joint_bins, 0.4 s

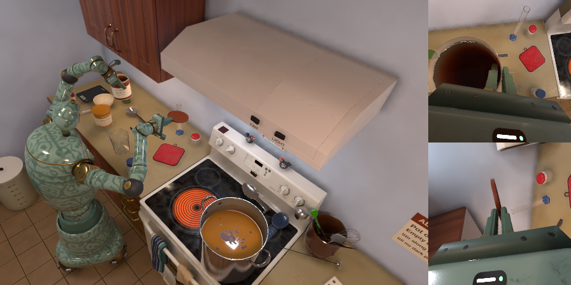R joints 141 68 -96 118 83 -64 -21, 579 -280 360, 95 19 -26, -25 -4 -97, 9. L joints 149 25 -84 82 -117 120 3, 511 98 408, 55 -12 -83, -29 -96 -6, 11. Torso joints 249. Base. Camera -95 -1315 1375, 51 51 -69, 75 -66 7

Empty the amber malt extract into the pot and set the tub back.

112 131 119 134 104 141 136 0 110 135 128 146 126 116 144 0 151 128 128 128
